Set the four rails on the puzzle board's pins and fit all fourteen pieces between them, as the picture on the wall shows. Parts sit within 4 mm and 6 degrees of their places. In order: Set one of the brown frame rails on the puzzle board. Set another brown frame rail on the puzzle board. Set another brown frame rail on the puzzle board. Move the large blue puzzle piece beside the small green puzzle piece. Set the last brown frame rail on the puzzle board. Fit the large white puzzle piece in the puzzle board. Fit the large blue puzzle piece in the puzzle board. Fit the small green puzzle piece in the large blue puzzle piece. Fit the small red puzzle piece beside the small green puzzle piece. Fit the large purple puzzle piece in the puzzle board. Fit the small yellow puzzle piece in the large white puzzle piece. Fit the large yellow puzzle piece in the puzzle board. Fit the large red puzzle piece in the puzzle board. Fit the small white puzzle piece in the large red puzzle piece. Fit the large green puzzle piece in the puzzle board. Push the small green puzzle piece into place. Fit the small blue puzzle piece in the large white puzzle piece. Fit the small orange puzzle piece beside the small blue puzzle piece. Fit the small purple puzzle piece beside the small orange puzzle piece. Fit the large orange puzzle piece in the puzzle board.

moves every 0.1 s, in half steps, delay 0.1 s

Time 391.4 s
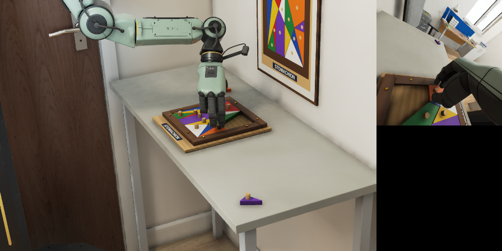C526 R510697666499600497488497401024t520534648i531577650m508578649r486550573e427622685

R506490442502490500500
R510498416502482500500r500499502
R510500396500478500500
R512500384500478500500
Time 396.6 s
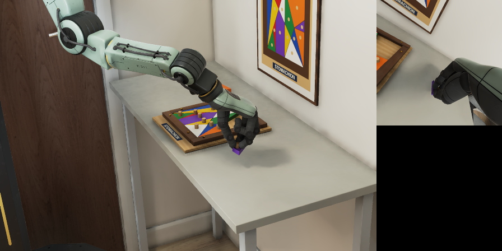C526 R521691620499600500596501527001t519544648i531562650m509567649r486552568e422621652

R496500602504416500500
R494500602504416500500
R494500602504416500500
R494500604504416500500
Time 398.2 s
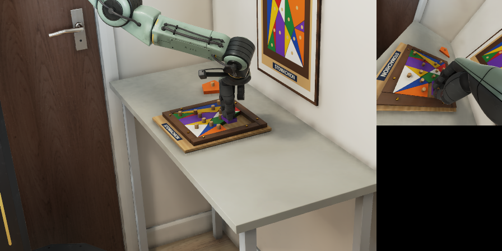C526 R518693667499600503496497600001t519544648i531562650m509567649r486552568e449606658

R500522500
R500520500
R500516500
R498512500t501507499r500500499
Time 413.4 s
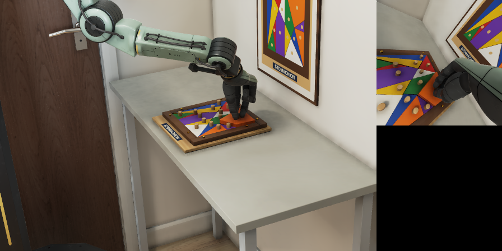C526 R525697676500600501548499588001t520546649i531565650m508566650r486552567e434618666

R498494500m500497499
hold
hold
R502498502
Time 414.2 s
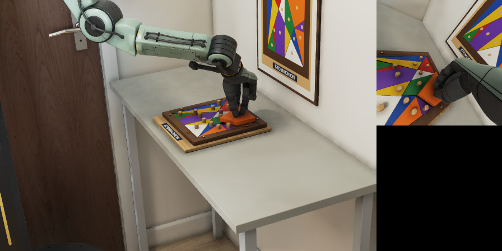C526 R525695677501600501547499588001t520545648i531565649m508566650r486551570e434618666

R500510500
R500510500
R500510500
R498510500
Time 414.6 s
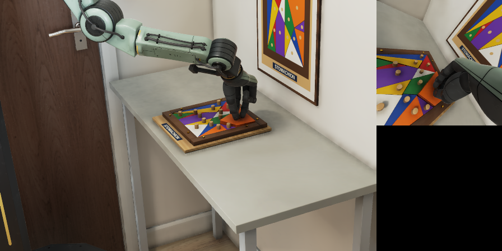C526 R525697677501600501547499588001t520545648i531565649m508566650r486551570e434618666

R498510500t500508498i499498500m500496498
R502500502t501509498r500500499
Rr500501498
Ri500498499
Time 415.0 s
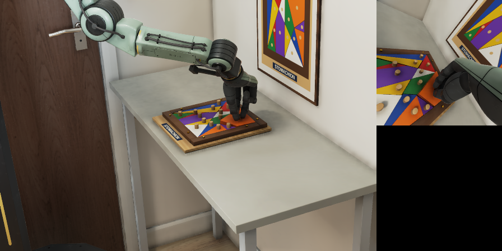C526 R525698677501600501547498588001t520545649i530564649m508565650r486551570e435617665

hold
hold
hold
R500498502
R500492502
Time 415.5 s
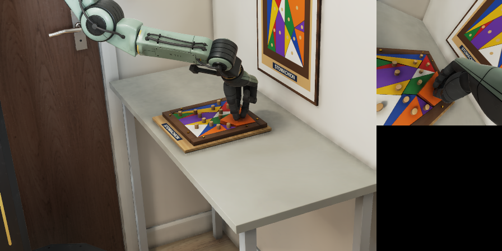C526 R525698677501600501547499588001t520545649i531565649m508565650r486552568e435617666

R500490502t500507498
R500490500t500505498i499498499m500497498
R500492500r500499501
R500494500i499498500r500499502
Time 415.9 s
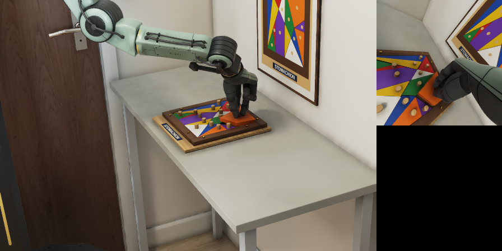C526 R525696677501600501547499588001t520546649i531565649m508566650r486552568e434618666

R500498500
hold
hold
hold
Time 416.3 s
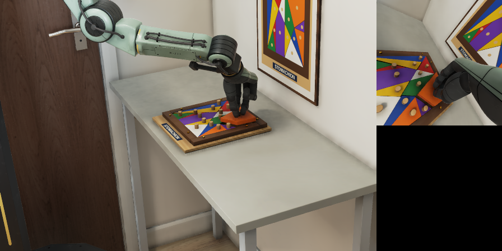C526 R525695677501600501547499588001t520545648i531566650m508566650r486551570e434618666

hold
hold
R500498500
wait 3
R496500496502500500500
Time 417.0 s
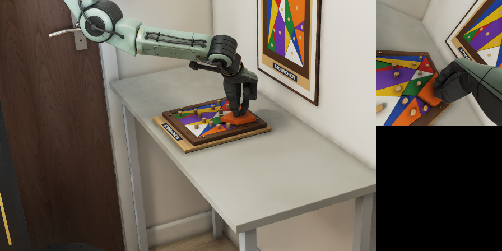C526 R525695677501600501547499588001t520545648i531566650m508566650r486551570e434618666

R494500492504500498500
R496500494504500498500
hold
hold
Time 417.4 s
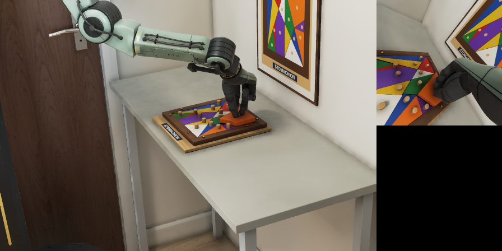C526 R525695676502600503547496588001t520545648i531565650m508566650r486551570e433618665

hold
R500500502
R500500502
R500502502500498500500
R500506500
R502508498500498500500
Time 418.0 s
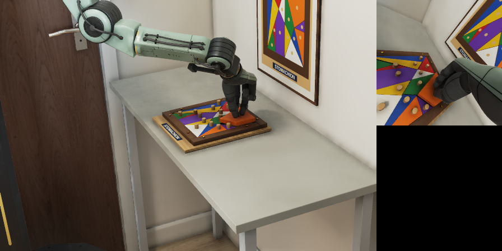C526 R525695676502600503547496588001t520545648i531565650m508566650r486551570e433618665

R502506498
R502502502500502500500
R500500504500504500500
hold
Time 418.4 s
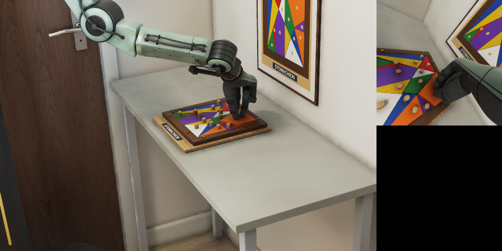C526 R525697676501600503547496588001t520545648i531566650m508566650r486551570e434618665

R500500502
R498500502500498500500
R498500502500496500500
R498500500
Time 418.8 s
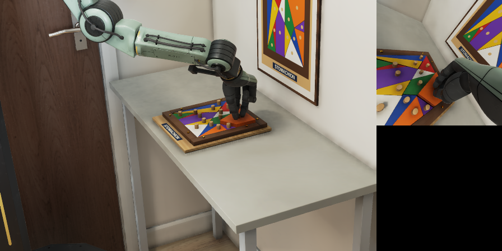C526 R525697677501600503547496588001t520545648i531566650m508566650r486551570e434618665

R496500500
R496500498500502500500
R498500498500504500500
R498500498
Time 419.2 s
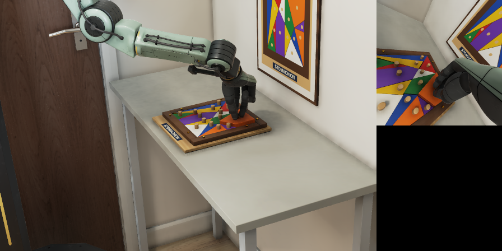C526 R524697677501600503547496588001t520545648i531566650m508566650r486551570e433618665

R500500496
R502500496500498500500
R504500498500496500500
R504500500
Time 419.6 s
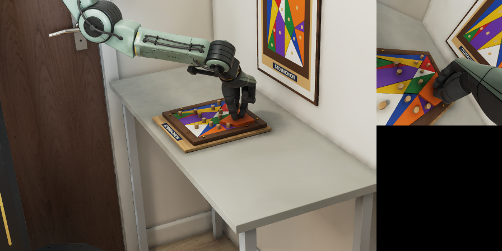C526 R524697676502600503547496588001t520545648i531566650m508566650r486551570e434618665

R502500502
R498502504500502500500
R498506504
R500510502
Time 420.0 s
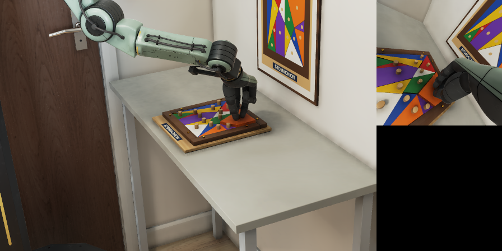C526 R525698676501600503546497588001t520545648i531566650m508566650r486551570e434618665

R502508500
hold
R500502500
hold
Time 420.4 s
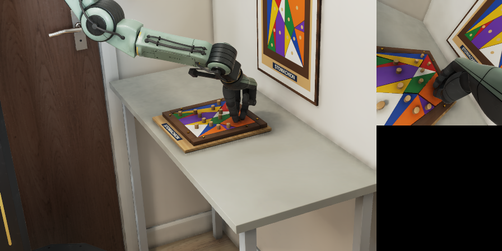C526 R525699676501600503547497588001t520545648i531566650m508566650r486551570e435617665

hold
R500498500m500497499
Rt500503499i500500499m500499499r500499502
Rt499497500i500506500m500504500r500498505
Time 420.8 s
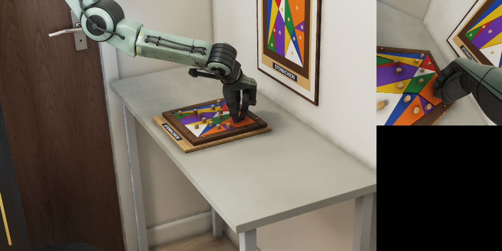C526 R525699676501600503547496588001t520545648i531566650m508566650r486551570e435617665

Rt499492500i501512501m500509500r500499507
Rt499490500i501509500m500510500r500499507
Ri500506500r500499505
hold
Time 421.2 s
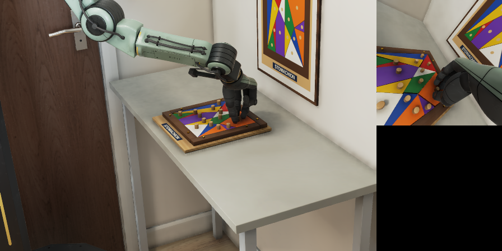C526 R525699676501600503547497588016t519539648i531575651m508573650r486549577e435617665

R500494500t500499500r500500501
R500478500t500497500i500503500m500503500
R500462500t500493500i500507500m500507500
R504458498t500490500i500510500m500510500
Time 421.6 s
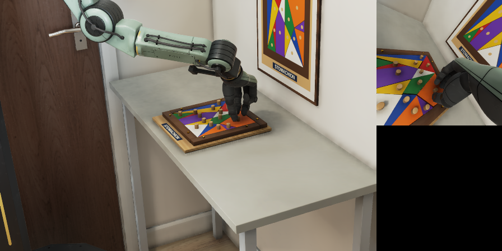C526 R525696676501600503547496588025t519534648i531578650m508578650r487548580e434618665

R508454492498500500500t500489500i500511500m500511500
R516440486t500492500
R524422480498500502500
R526414478498500504500
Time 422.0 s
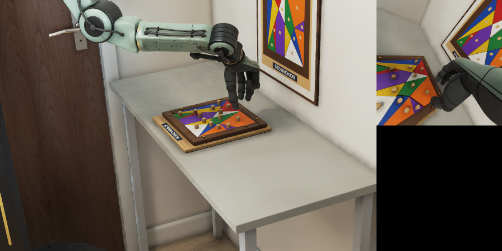C526 R528683674502600502547497588048t519523648i531590650m508590650r486548580e434618665

R524420480
R518444486498500502500
R512466492
R506484498
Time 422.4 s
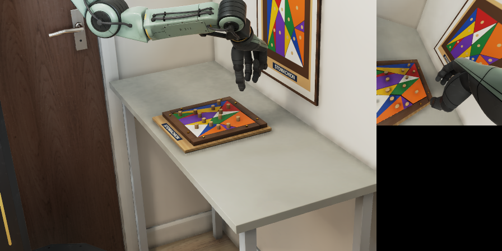C526 R532669670500600501547499588049t519522648i531590650m508590650r486548580e439614663

hold
hold
hold
hold
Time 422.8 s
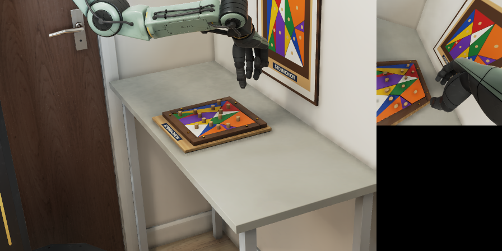C526 R533667670500600501547500588049t519522648i531590650m508590650r486548580e440613662

hold
hold
hold
hold
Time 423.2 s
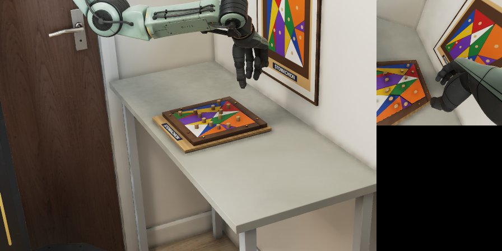C526 R533667670500600501547500588049t519522648i531590650m508590650r486548580e440613662

done
